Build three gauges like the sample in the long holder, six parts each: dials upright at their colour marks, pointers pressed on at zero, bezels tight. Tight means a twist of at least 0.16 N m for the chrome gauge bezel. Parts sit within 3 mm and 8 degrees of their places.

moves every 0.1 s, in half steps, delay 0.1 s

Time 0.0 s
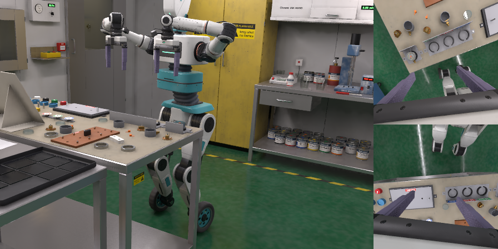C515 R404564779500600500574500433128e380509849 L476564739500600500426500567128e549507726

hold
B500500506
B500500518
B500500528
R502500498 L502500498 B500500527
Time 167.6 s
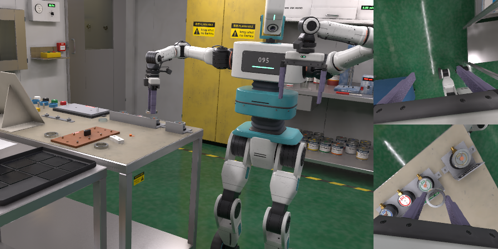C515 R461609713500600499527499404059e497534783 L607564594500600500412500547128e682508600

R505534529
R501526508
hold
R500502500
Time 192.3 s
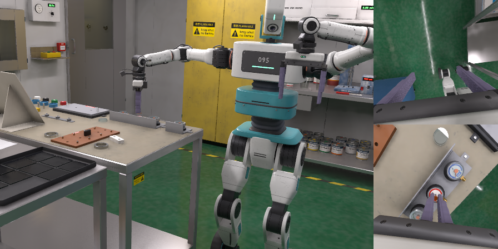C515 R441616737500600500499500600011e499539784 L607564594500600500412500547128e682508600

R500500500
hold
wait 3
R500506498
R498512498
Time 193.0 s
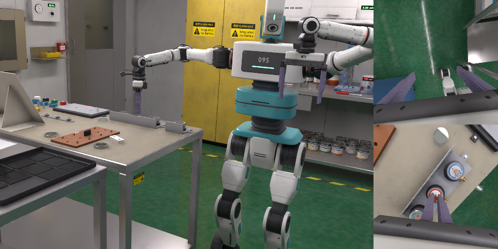C515 R441616737500600500499500600011e499539784 L607564594500600500412500547128e682508600

R498514500
R500514500
R500510500
hold
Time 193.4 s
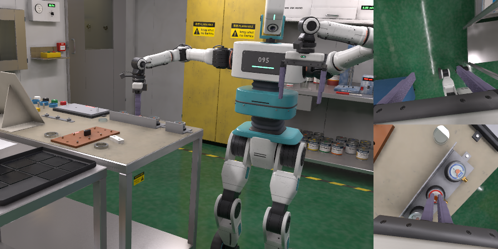C515 R441619737500600500499500600011e498539784 L607564594500600500412500547128e681508600

hold
R500506500
R500512500
R500516500
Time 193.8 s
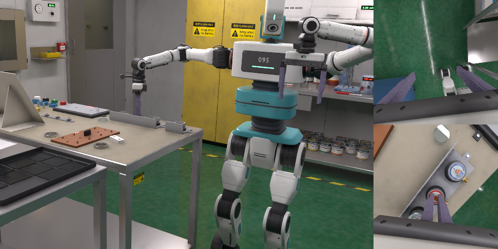C515 R441620737500600500499500600011e498539784 L608564594500600500412500547128e681508600

R502522500
hold
hold
R502510500e500506500
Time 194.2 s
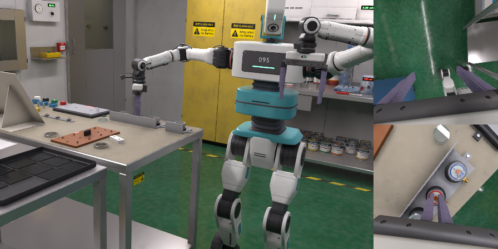C515 R441620737499600500499500600011e498539784 L608564594500600500412500547128e681508600

R502504500e500506500
R502498500e500502500
R502494500e500500500
R500492500e500500500
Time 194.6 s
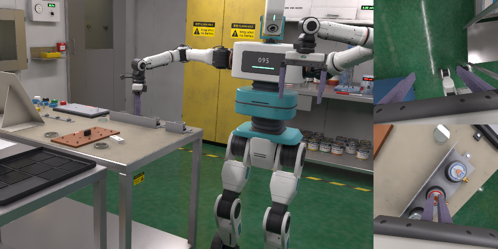C515 R441620737499600500499500600011e498539784 L608564594500600500412500547128e681509600

Re500500500
hold
R500498500
hold
hold
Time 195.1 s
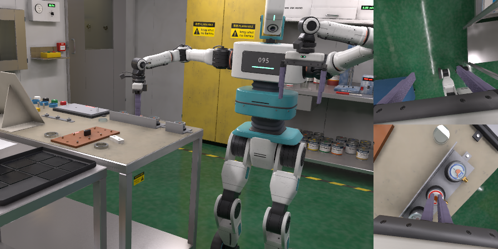C515 R441619737500600500499500600011e499539784 L607564594500600500412500547128e681508600

R500504500
R500508500500500500510
R500506500500500500509
hold
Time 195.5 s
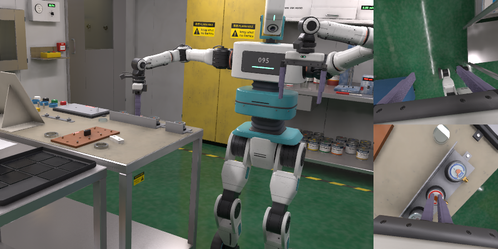C515 R441620737500600500499500600011e498539784 L607564594500600500412500547128e681508600

hold
R500496500
R500478500500498500500
R500458500500494500500
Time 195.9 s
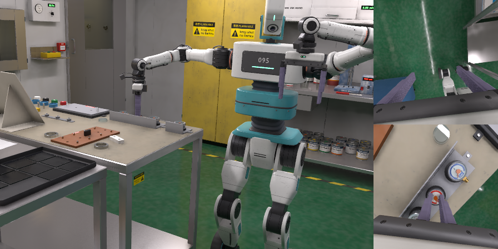C515 R441620737500600500499500600020e498539784 L607564594500600500412500547128e681508600

R502448500500490500500
R502450502500488498500e504500503
R500470502e500504500
R498492500500498500500
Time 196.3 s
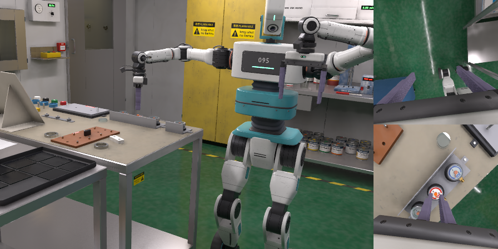C515 R441611737500600500493500600020e499539784 L608564594500600500412500547128e681508600

hold
hold
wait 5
B502500500
B509500500
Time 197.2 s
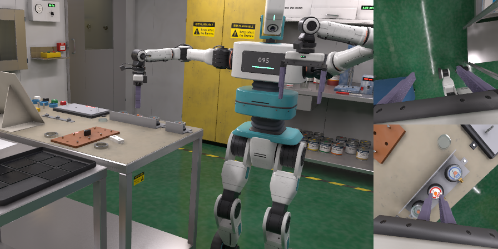C515 R441609737500600500491500600020e499539784 L607564594500600500412500547128e681508600

R498500498 B518500500
B527500500
B535500500
B542500499
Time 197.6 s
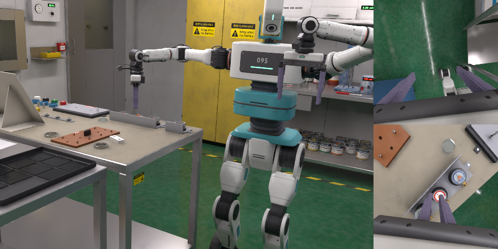C515 R438609732500600500491500600020e496539778 L605563590500600500412500547128e678508593

B549500499
B555500500
B560500500
B564500499
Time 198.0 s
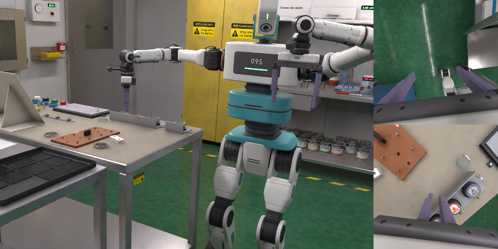C515 R427609712500600500491500600020e486539760 L594563570500600500412500547128e668508575

B567500499
B568500499
B568500500
B567500500
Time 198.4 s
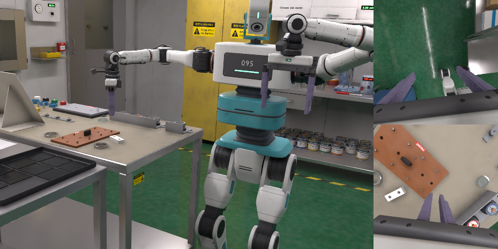C515 R416609690500600500492500600020e472539734 L582564547500600500412500547128e654508549

B565500499
B562500499
B558500500
B552500500
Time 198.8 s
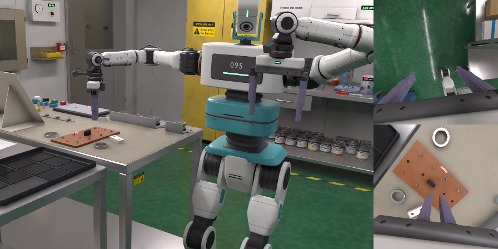C515 R400609662500600500492500600020e459539709 L566564518500600500412500547128e640508523

B545500499
B538500499
B530500500
B521500500
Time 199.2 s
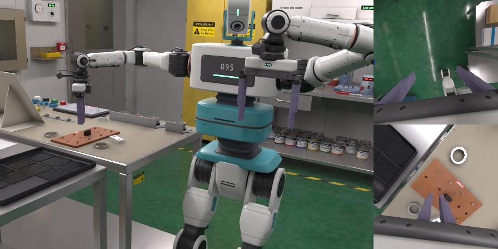C515 R390609644500600500492500600020e449539691 L556564500500600500412500548128e630508505

B512500500
hold
hold
R486500512500494500540 B500500500
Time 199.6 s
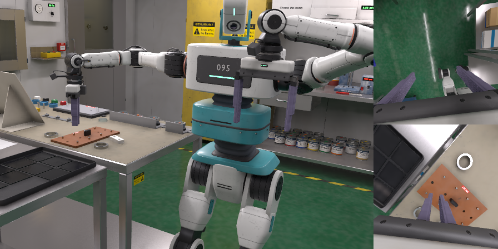C515 R387609638500600500492500600020e446539685 L553564494500600500412500548128e627508500

R466500520500488500540
R444500530500480500540
R427500543500474500540
R418500550500472500535e465504467
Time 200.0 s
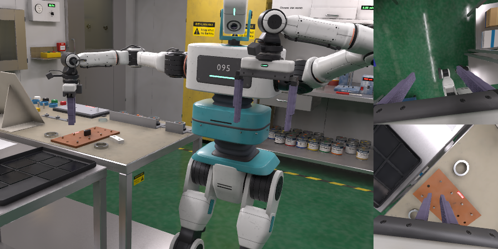C515 R382609641500600500486500599026e443538683 L553564495500600500412500548128e627508500

R416504549502470502500e457506459
R418512550502470502500e453500455
R422524547502472502500e455498447
R445542533502476502500e462506452
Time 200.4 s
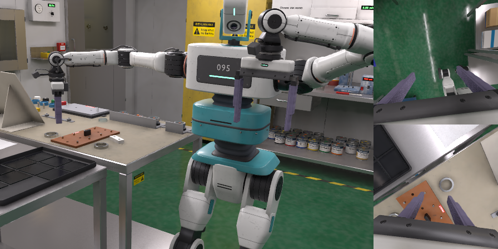C515 R365609652501600499464501593071e434539675 L553563495500600500412500548128e627508500

R468552517502480502500
R484548509
R495538505
R500522502
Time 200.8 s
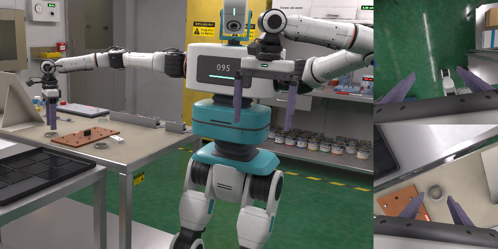C515 R354618658501600500450501586071e428539666 L553564495500600500412500548128e627508500

R500510500
hold
R500500498
hold
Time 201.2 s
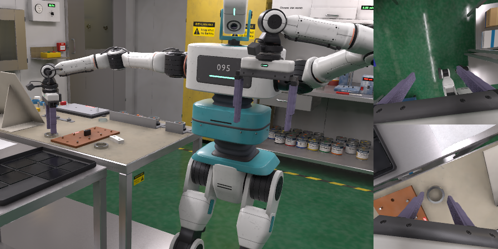C515 R354623658500600500450500586071e427540666 L553564495500600500412500548128e627508500

hold
R498510500
R496520497
R498522498
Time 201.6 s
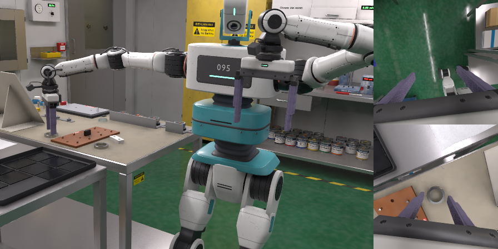C515 R354623658500600500450500586071e427540666 L553564495500600500412500548128e627508500

R500520500
R500514502
R500508500
hold
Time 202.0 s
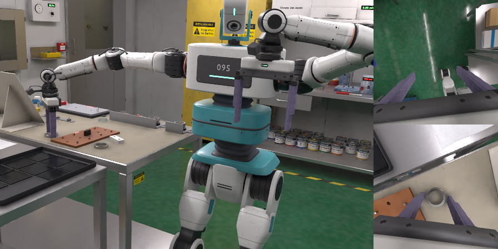C515 R354628658500600500450500586071e426540664 L553564495500600500412500548128e627508500

hold
R500500500500500500477
hold
hold
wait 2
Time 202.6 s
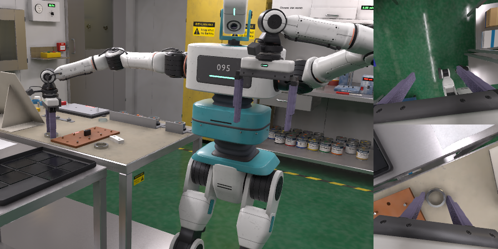C515 R354628658500600500450500586059e426540664 L553564495500600500412500548128e627508500

hold
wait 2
R498480500
R498458500500498500500
R502434500500496500500
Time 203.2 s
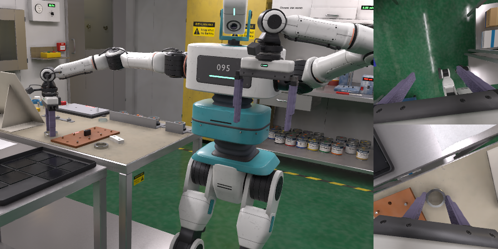C515 R353625658500600500449500586059e426540664 L553564495500600500412500548128e627508500

R502420502500494500500
R502430502500492498500
R502450500500490498500
R500474498
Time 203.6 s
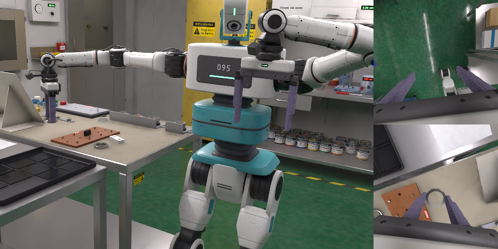C515 R354610658500600500445500583059e428539667 L553564495500600500412500548128e627508500

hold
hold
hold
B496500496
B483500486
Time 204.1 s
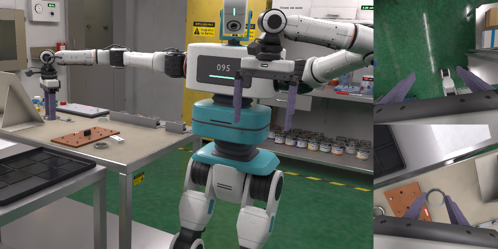C515 R354608658500600500443500582059e428538667 L553564495500600500412500548128e627508500

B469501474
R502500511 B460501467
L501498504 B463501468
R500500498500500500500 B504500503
